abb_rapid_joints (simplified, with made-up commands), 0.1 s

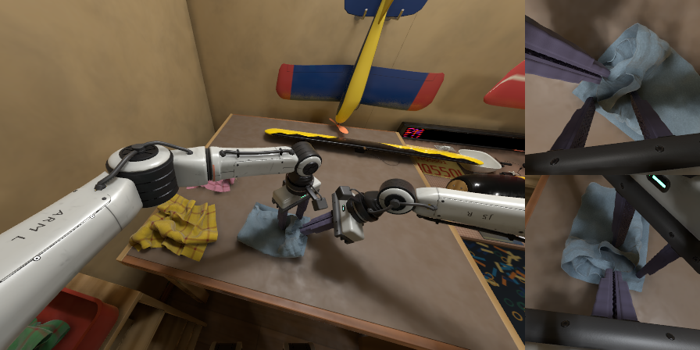R joints 77 62 -103 115 -87 38 -32, 414 -132 807, 13 57 -81, 98 -22 0, 2. L joints 81 -6 -97 67 84 -81 -74, 452 -92 798, 0 0 -100, -53 85 0, 61. Torso joints 335. Base. Head 0 45. Camera 151 0 1307, 71 0 -71, 0 -100 0
T_ROB_R: MoveAbsJ [77.4,61.5,-103.0,114.9,-87.2,38.5,-32.2], v10, fine, tool0;
T_ROB_R: g_MoveTo 2.2;
T_ROB_L: MoveAbsJ [80.5,-6.3,-97.1,66.5,83.8,-80.7,-74.3], v10, fine, tool0;
T_ROB_L: g_MoveTo 61.2;
Set_torso [335.2];
Set_base [0.0,0.0,0.0];
Set_head [0.1,45.0];

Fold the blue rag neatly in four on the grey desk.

T_ROB_R: MoveAbsJ [76.9,63.3,-102.9,115.3,-86.3,38.6,-34.2], v80, fine, tool0;
T_ROB_R: g_MoveTo 0.0;
T_ROB_L: MoveAbsJ [80.3,-6.4,-97.2,66.3,83.6,-80.5,-74.4], v20, fine, tool0;
T_ROB_L: g_MoveTo 58.2;
Set_base [0.0,0.1,0.0];
Set_head [0.3,45.0];
